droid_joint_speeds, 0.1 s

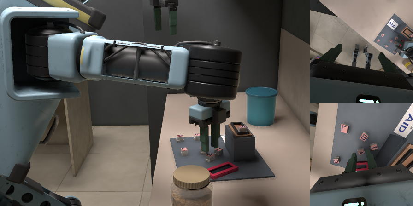R joints 117 45 -102 111 -99 77 -40, 475 -204 51, 0 0 -100, 96 29 0, 28. L joints 149 29 -93 97 -66 97 -111, 486 111 335, 0 0 -100, 0 -100 0, 110. Torso joints 322. Base. Camera -14 -1075 509, 34 89 -32, 93 -37 -4

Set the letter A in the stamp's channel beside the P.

[-0.04, -0.01, -0.01, -0.03, -0.04, -0.03, 0.00, 0.74, 0.00, 0.00, 0.00, 0.00, 0.00, 0.00, 0.00, 0.00, 0.000, 0.000, 0.000, 0.00]
